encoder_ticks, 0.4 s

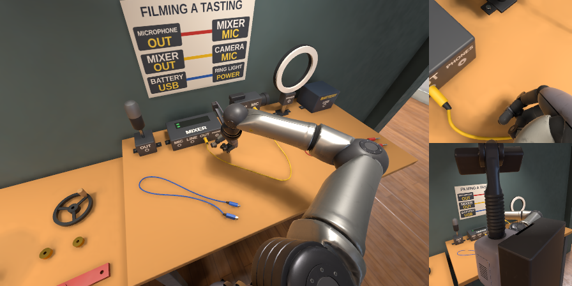R joints 115 87 64 112 80 77 -44, 460 -338 58, 41 50 -76, -13 -80 -59, 12, tips 14 22 91, 15 57 91, 5 37 62, -9 34 55. Torso joints 715. Base. Head -38 46. Camera 113 -52 550, 55 -43 -72, -62 -78 0
3354,3040,2780,3322,2958,2929,1551,12,14,22,91,15,57,91,5,37,62,-9,34,55,715,0,0,2048,1612,2569

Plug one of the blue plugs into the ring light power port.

3366,3014,2780,3314,2993,3052,1777,12,15,22,90,15,57,91,5,37,62,-9,34,55,715,0,0,2048,1613,2569
